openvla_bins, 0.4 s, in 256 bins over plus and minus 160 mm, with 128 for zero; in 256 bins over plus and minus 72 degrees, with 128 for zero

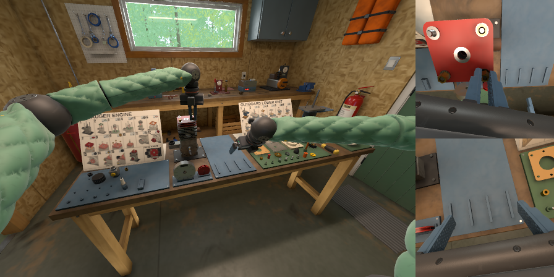R 169 55 681, -14 43 89, 97 -13 22, 106. L -76 -109 723, 0 86 51, 100 1 -3, 12. Base. Camera 517, 0 -86 -50

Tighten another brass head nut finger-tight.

128 128 128 128 128 128 245 128 128 128 128 138 134 14 128 128 128
